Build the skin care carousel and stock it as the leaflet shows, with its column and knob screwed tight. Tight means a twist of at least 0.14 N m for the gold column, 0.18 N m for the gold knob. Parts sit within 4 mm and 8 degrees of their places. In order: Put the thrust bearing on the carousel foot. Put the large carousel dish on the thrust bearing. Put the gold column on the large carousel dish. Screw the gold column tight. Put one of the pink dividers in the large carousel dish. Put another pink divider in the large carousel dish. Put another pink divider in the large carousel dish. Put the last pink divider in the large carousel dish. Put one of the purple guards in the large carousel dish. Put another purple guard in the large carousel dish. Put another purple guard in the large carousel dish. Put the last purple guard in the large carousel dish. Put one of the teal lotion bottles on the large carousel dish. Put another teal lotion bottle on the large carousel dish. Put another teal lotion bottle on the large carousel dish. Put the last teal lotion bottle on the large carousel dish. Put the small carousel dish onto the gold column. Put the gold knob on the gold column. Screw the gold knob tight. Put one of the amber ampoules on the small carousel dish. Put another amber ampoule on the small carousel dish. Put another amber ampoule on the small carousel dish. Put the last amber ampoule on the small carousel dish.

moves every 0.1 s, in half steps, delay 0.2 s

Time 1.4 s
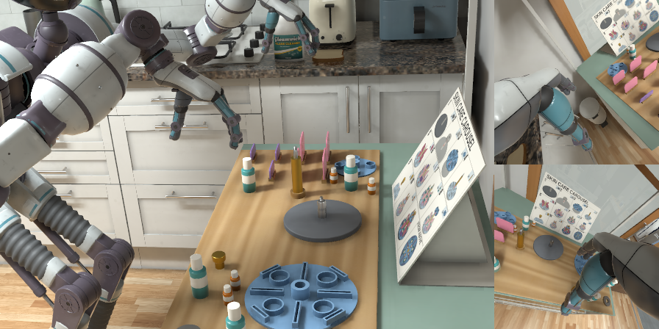C525 R467636587501600500593499464119t521486652i530630654m506630655e366626522 L520636740501600500406500535119t521513652i530370654m506370654e444652825

hold
B500499501
B500496502
B501491504
B502486506
B502481508
B502477510
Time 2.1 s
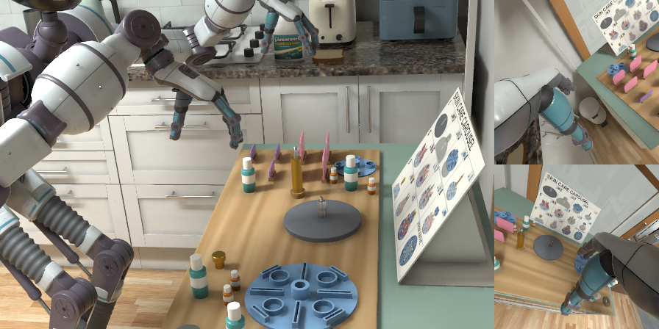C525 R468636587501600500594499465119t521486652i530630654m506630655e366626520 L519636740500600500406500535119t521513652i530370654m506370654e443652824

B502473512
B503470513
B503468514
B504465515
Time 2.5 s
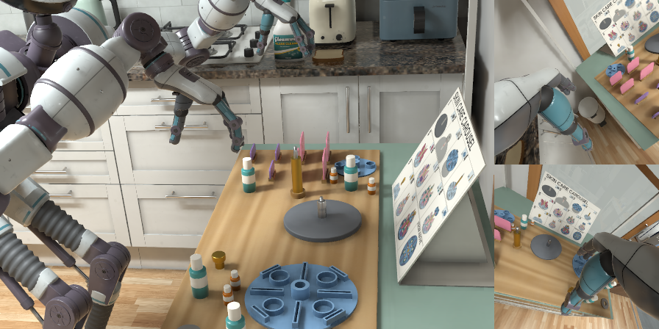C525 R468636581501600500595499468119t521486652i530630654m506630655e369626512 L515636736500600500405500532119t521513652i530370654m506370654e437652819

B504463516
B504462517
B504461517
B504461518
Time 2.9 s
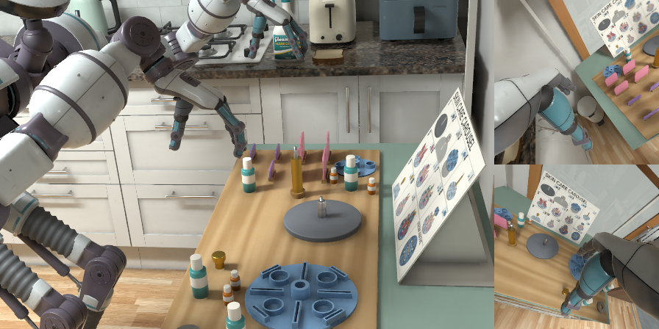C525 R469636573501600500596499472119t521486652i530630654m506630655e373626500 L510636730500600500404500528119t521513652i530370654m506370654e428652809

B504462517
B504463517
B504464516
B504466515
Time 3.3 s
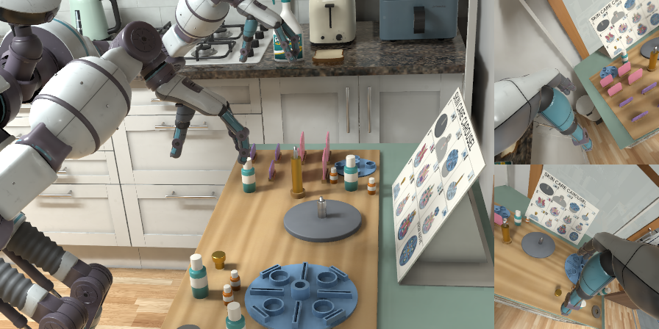C525 R471636565501600500597499477119t521486652i530630654m506630655e379626487 L504636723501600500403501523119t521513652i530370654m506370654e418652798

B503469513
B503472512
B502476511
B502480509
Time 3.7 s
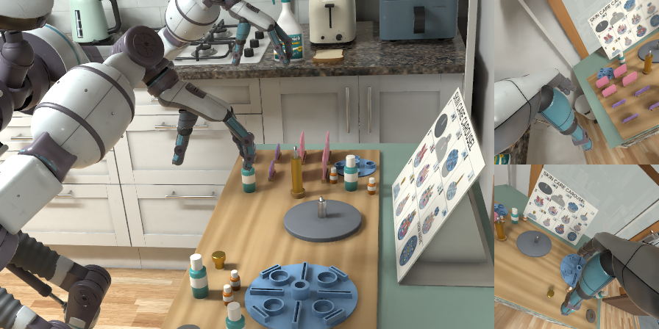C525 R473636557501600500598499481119t521486652i530630654m506630655e384626475 L499636717501600500402500519119t521513652i530370654m506370654e410652788

B501484507
B501488505
B501493503
hold
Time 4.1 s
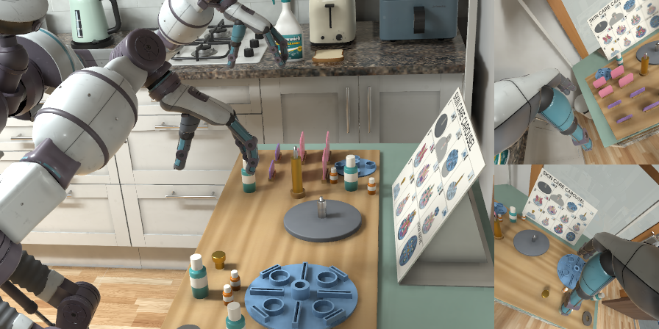C525 R475636552501600500599499484119t521486652i530630654m506630655e388626468 L496636713501600500401500516119t521513652i530370654m506370654e405652781

hold
hold
hold
hold
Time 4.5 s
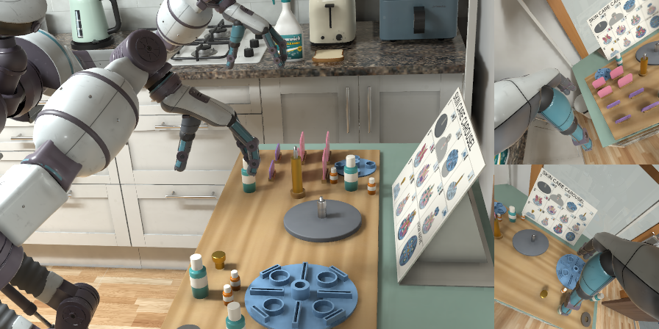C525 R475636551501600500599499484119t521486652i530630654m506630655e389626466 L495636712500600500401500515119t521513652i530370654m506370654e404652780

hold
hold
hold
Le497492503
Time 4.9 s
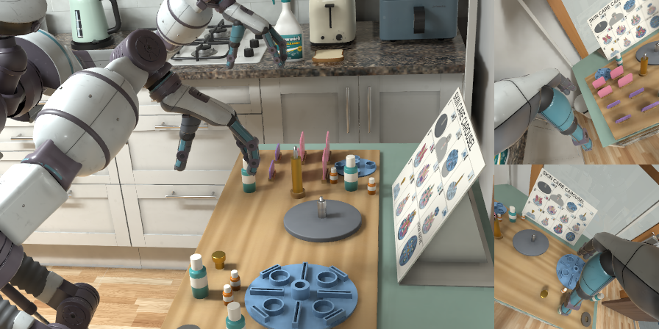C525 R475636551501600500599499484119t521486652i530630654m506630655e389626467 L495636712500600500401500515119t521513652i530370654m506370654e404652780

Le484472516
Le475452525
L500498500e472444528
L500498500e471444527
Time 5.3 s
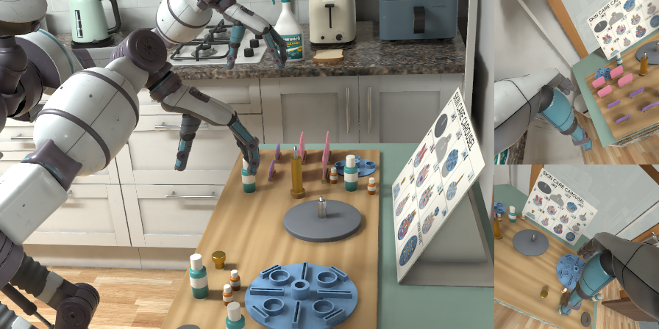C525 R475636551501600500599499484119t521486652i530630654m506630655e389626467 L495636712500600500401500515119t521513652i530370654m506370654e403649781

Le473448522
Le475452519
Le478456516
Le481462513
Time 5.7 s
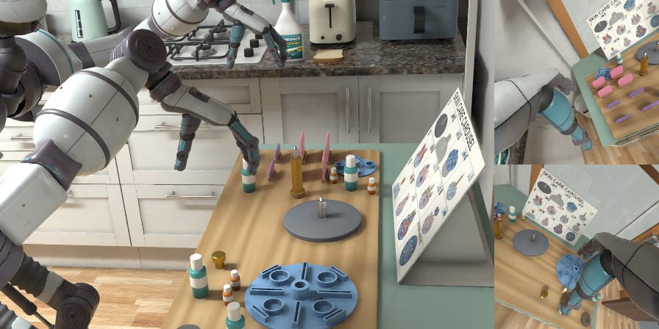C525 R475636551501600500599499484119t521486652i530630654m506630655e389626467 L495636712500600501401500515119t521513652i530370654m506370654e398638786

Le484466510
Le482468510
Le487470506
Le487472506
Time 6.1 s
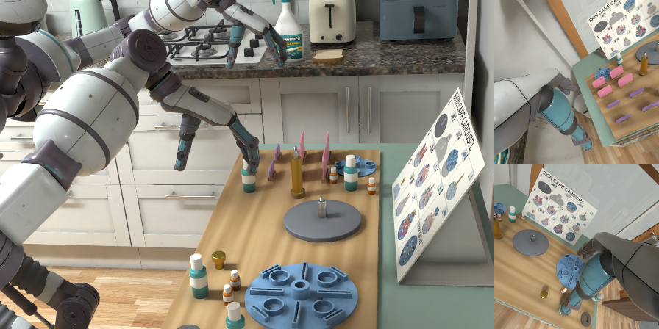C525 R475636551501600500599499484119t521486652i530630654m506630655e389626467 L495636712500600501401500515119t521513652i530370654m506370654e394630789

hold
Le489478506
hold
Le491482505
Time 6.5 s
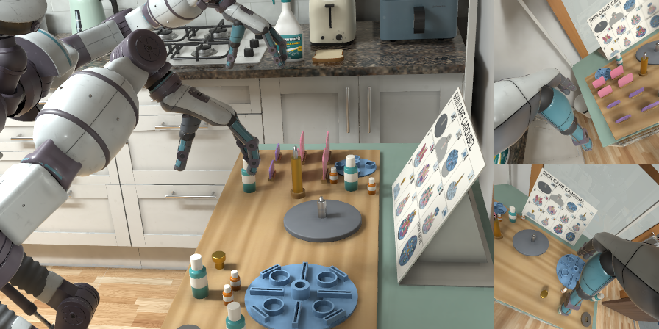C525 R475636551501600500599499484119t521486652i530630654m506630655e389626467 L495636712500600500401500515119t521513652i530370654m506370654e392625790

hold
Le495484504
hold
Le495486504
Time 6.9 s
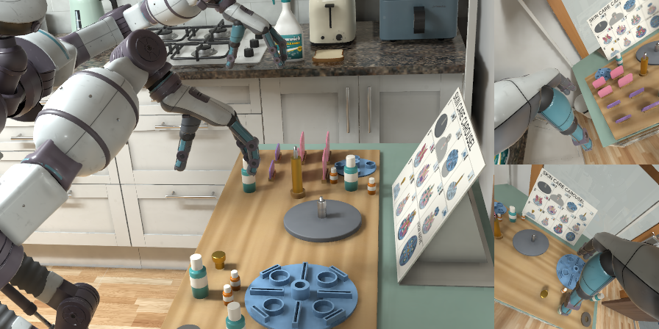C525 R475636551501600500599499484119t521486652i530630654m506630655e389626467 L495636712501600501401500515119t521513652i530370654m506370654e390622791

hold
Le495488504
hold
Re499498498 Le494486502
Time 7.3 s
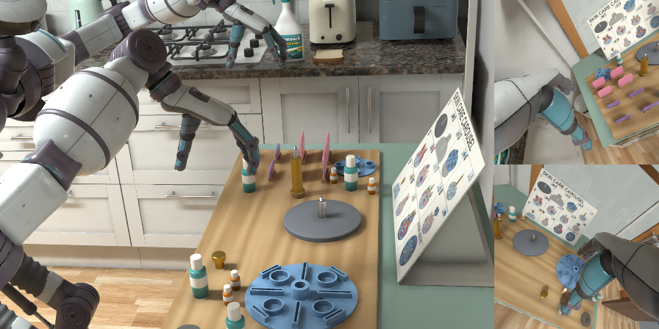C525 R475636551501600500599499484119t521486652i530630654m506630655e389626467 L495636712500600500401500516119t521513652i530370654m506370654e390620791

hold
hold
Re500496500 Le494486502
hold
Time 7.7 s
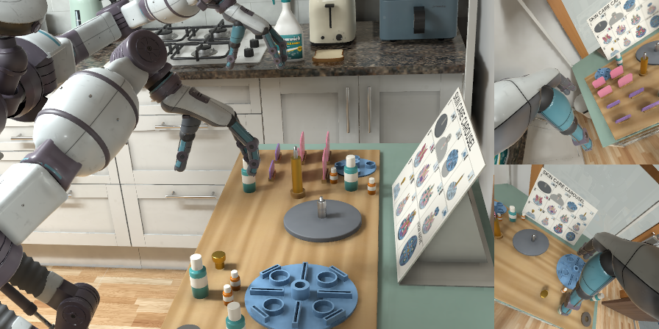C525 R475636551501600500599499484119t521486652i530630654m506630655e389626466 L495636712501600501401500515119t521513652i530370654m506370654e389618791

hold
Re500498500 L499502498e496490501
Re503506501 Le496488501
hold
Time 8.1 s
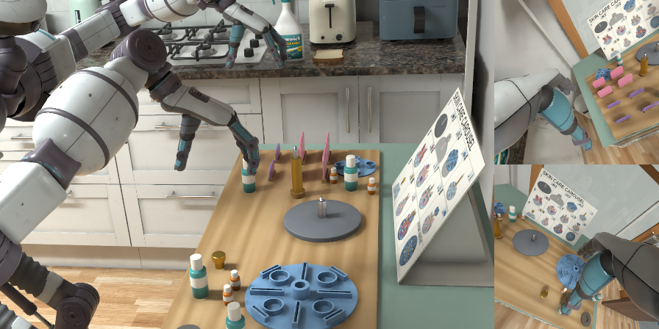C525 R475636551501600500599499484119t521486652i530630654m506630655e388625466 L495636712501600500401500515119t521513652i530370654m506370654e388616791

hold
Re500498500 Le496490501
hold
hold
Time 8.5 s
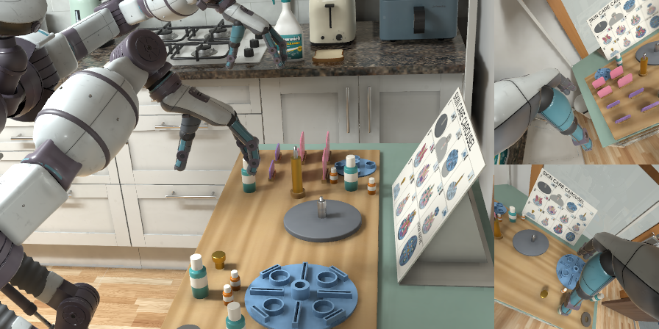C525 R475636551501600500599499484119t521486652i530630654m506630655e389626467 L495636712500600501401500515119t521513652i530370654m506370654e388614791

Re499500498 Le496490501
hold
Le494486500
L500500500
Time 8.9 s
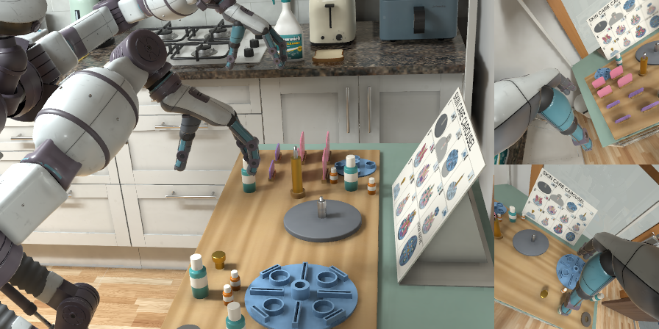C525 R475636551501600500599499484119t521486652i530630654m506630655e389626466 L495636712500600501401500516119t521513652i530370654m506370654e387613791

Le496490499
hold
hold
hold
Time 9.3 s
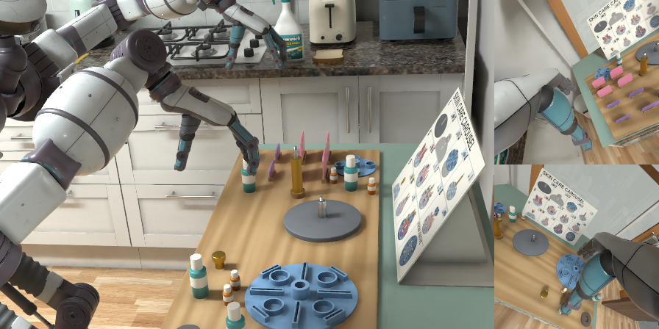C525 R475636551501600500599499484119t521486652i530630654m506630655e388625466 L495636712500600501401500515119t521513652i530370654m506370654e386610792

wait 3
Li501500500m501500500
Li503500500m502500500
Lm503500500
Li503499500
hold
hold
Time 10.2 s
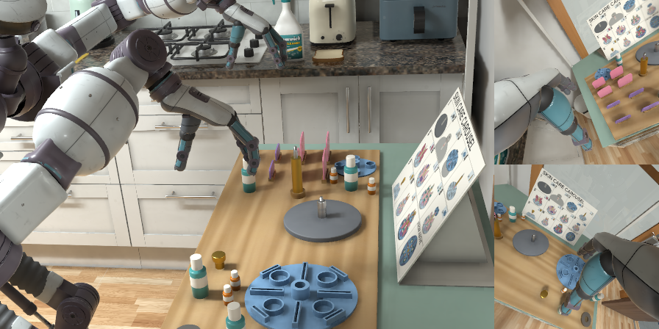C525 R475636551501600500599499484119t521486652i530630654m506630655e389625466 L495636712501600501401500515119t521514652i532371654m508370654e386610792

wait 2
Ri499500500m500495500
Ri496500500m500471496
Ri494500499m501438475
Ri493500499m502437452
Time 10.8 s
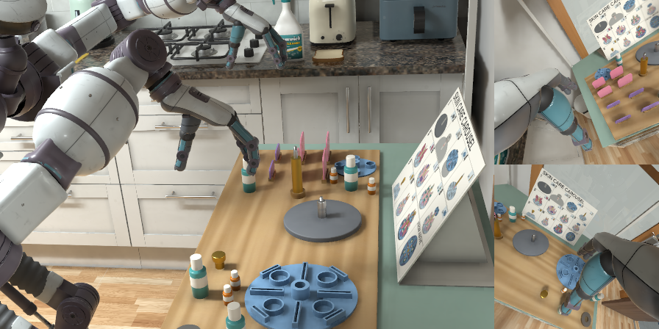C525 R475636551501600500599499484119t521486652i529630654m506627654e389625466 L495636712501600501401501515119t521514652i534370654m509370654e386610792

Rm502459448
Rm502484468
hold
Rm501498493
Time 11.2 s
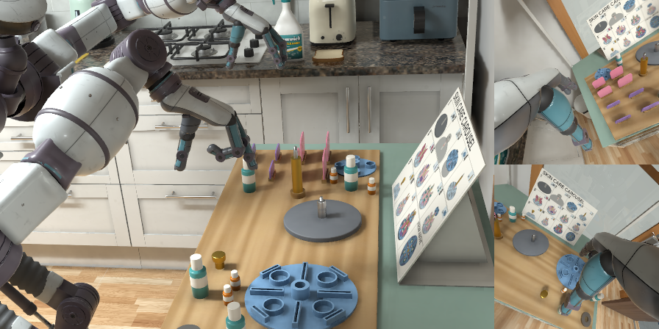C525 R475636551501600500599499484088t521486652i522629653m507559610e389625466 L495636712501600501401501515119t521514652i534370654m509370654e386610792

hold
Rm500500496
hold
hold
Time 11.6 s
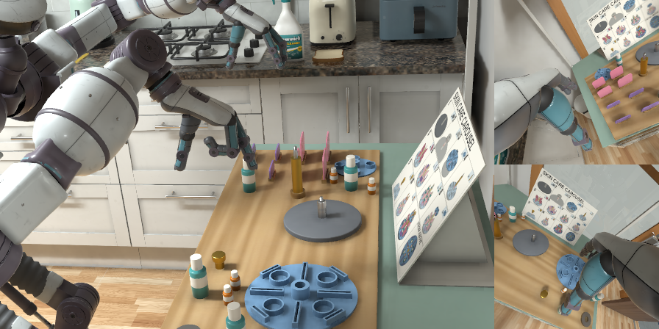C525 R475636551501600500599499484086t521486652i522630653m509555594e389625466 L495636712501600501401501515119t521514652i534370654m509370654e386610792

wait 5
R496492489t500502501i500491502 L508484491500504500500t500498501i500502501m500502500
R491488473t500505501i500487502 L518472479500512500500t500495501i500506501m500506500
R484504451t500508501i500486501 L533472459500522500500t500492501i500509501m500509500
R476528434t500511501i500488500 L545484445500530500500t500490501i500509500m500510500e559478474
R471550421t500512501i500490500 L554496435500534500500t500488501i500507499m500510500e570494470
